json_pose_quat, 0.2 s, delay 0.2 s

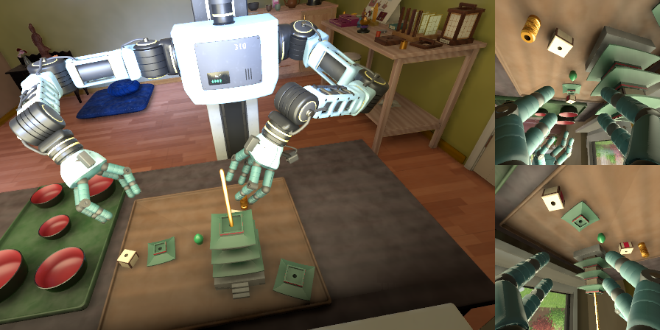R 500 -304 170, 36 50 -79, -82 58 0, 64, tips 18 -40 131, 19 40 131, -19 40 131, -19 -39 131. L 501 -31 159, 14 -60 -79, 98 21 1, 53, tips 18 35 131, 19 -35 131, -19 -34 131, -19 34 131. Base. Camera 943 -47 567, -78 6 -62, 14 99 -8
{"right": {"position": [0.500, -0.304, 0.170], "rotation": [0.292, -0.436, 0.838, 0.149], "gripper": 0.064, "thumb": [0.018, -0.040, 0.131], "index": [0.019, 0.040, 0.131], "middle": [-0.019, 0.040, 0.131], "ring": [-0.019, -0.039, 0.131]}, "left": {"position": [0.501, -0.031, 0.159], "rotation": [0.256, 0.593, 0.736, -0.202], "gripper": 0.053, "thumb": [0.018, 0.035, 0.131], "index": [0.019, -0.035, 0.131], "middle": [-0.019, -0.034, 0.131], "ring": [-0.019, 0.034, 0.131]}, "base": [0.000, 0.000, 0.000]}

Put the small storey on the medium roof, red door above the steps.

{"right": {"gripper": 0.063, "index": [0.019, 0.039, 0.131], "middle": [-0.019, 0.039, 0.131]}, "left": {"position": [0.487, -0.036, 0.117], "rotation": [0.216, 0.711, 0.624, -0.243], "index": [0.019, -0.034, 0.131]}}
